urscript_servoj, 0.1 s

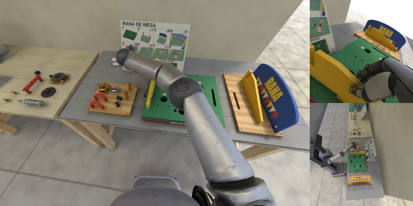R joints 100 -13 66 42 -104 -101 151, 618 28 85, 40 -5 -91, -7 -100 2, 7, tips 13 29 105, 19 49 105, 5 49 106, -9 37 46. Torso joints 715. Base. Camera 124 2 527, 58 2 -82, 3 -100 0
servoj([1.7461, -0.2201, 1.1591, 0.7283, -1.8085, -1.7684, 2.6432])
rq_move(232)
set_thumb([0.013, 0.029, 0.105])
set_index([0.019, 0.049, 0.105])
set_middle([0.005, 0.049, 0.106])
set_ring([-0.009, 0.037, 0.046])
set_torso([0.715])
set_base([0.000, 0.000, 0.0000])

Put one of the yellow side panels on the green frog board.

servoj([1.7393, -0.1950, 1.1669, 0.8039, -1.8451, -1.7689, 2.7131])
rq_move(255)
set_thumb([0.013, 0.043, 0.100])
set_index([0.019, 0.043, 0.103])
set_middle([0.005, 0.040, 0.101])
set_ring([-0.009, 0.036, 0.047])
